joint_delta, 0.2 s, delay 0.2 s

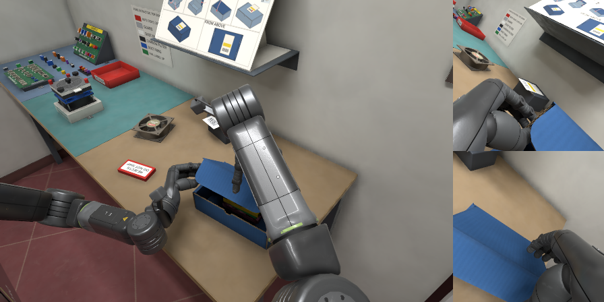R joints 85 33 -63 98 63 -97 54, 526 -128 191, -20 0 -98, 98 6 -20, 83, tips 14 -2 125, 21 96 125, 4 96 125, -12 96 122, -27 97 106. L joints 39 11 -70 104 -53 -96 152, 525 23 118, 95 -26 -18, -29 -94 -17, 1, tips 15 -38 124, 21 -54 126, 4 -52 124, -12 -51 121, -27 -50 109. Torso joints 252. Base. Camera 167 -395 643, 56 52 -64, 66 -75 -3

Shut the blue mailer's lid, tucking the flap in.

R503492496495500495496499t500501500i500500500m500500500r500500500l500500500 L501501499498505505498499t500492498i499511496m500501499r500500500l500500500 B500500500
